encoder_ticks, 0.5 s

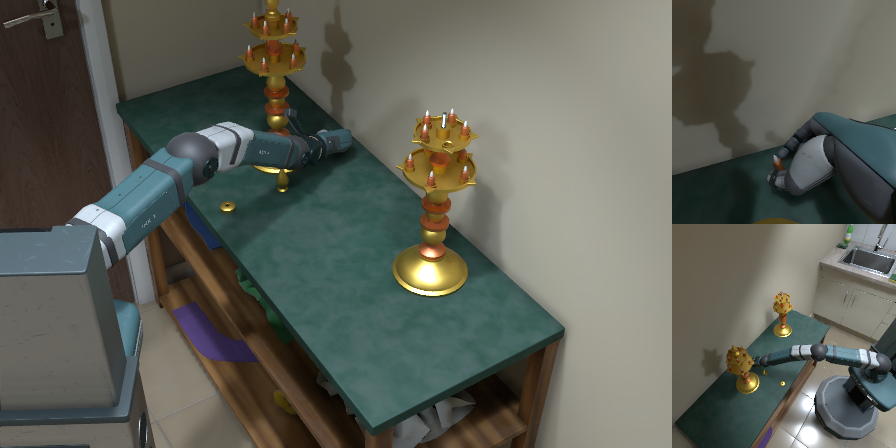R joints 35 76 49 -10 70, 789 -462 20, 84 10 -53, 12 -99 0, 12, tips 15 28 124, 15 66 125, 6 44 74. Torso joints 485. Base. Camera -988 -404 1253, 76 -3 -65, -4 -100 0
2444,2918,2602,1931,2840,12,15,28,124,15,66,125,6,44,74,485,0,0,2048

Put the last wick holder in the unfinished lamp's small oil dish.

2444,2919,2601,1931,2841,3,15,35,124,16,58,125,6,44,74,485,0,0,2048
